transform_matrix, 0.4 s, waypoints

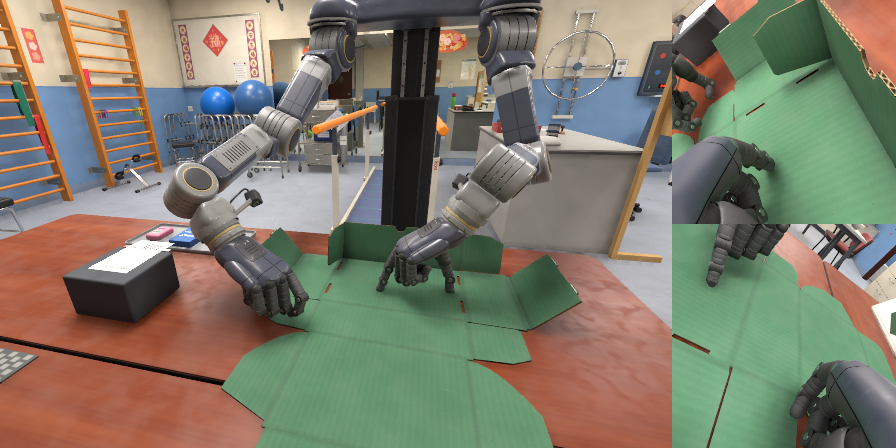R 618 -177 720, 3 10 -100, 26 96 10, 29, tips 16 17 107, 16 78 108, 6 43 74, -10 40 66, -21 39 60. L 500 43 726, 1 3 -100, -17 98 3, 73, tips 14 11 122, 14 -111 121, 6 -44 74, -10 -40 66, -22 -39 60. Base. Camera 1011 24 1052, -90 -22 -38, -24 97 -2
right matrix: -0.966 0.259 0.026 0.618 0.260 0.961 0.096 -0.177 0.000 0.099 -0.995 0.720; gripper: 0.029; thumb: 0.016 0.017 0.107; index: 0.016 0.078 0.108; middle: 0.006 0.043 0.074; ring: -0.010 0.040 0.066; little: -0.021 0.039 0.060
left matrix: -0.985 -0.172 0.008 0.500 -0.172 0.985 0.030 0.043 -0.013 0.028 -1.000 0.726; gripper: 0.073; thumb: 0.014 0.011 0.122; index: 0.014 -0.111 0.121; middle: 0.006 -0.044 0.074; ring: -0.010 -0.040 0.066; little: -0.022 -0.039 0.060
base: 0.000 0.000 0.000

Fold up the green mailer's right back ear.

right matrix: -0.966 0.259 0.024 0.619 0.260 0.961 0.096 -0.177 0.002 0.099 -0.995 0.719; thumb: 0.016 0.016 0.107; index: 0.016 0.078 0.107; middle: 0.006 0.044 0.075
left matrix: -0.983 -0.183 -0.008 0.498 -0.183 0.982 0.052 0.044 -0.001 0.052 -0.999 0.711; gripper: 0.058; thumb: 0.018 0.008 0.123; index: 0.014 -0.105 0.124; middle: 0.006 -0.044 0.073
base: 0.000 0.000 0.001
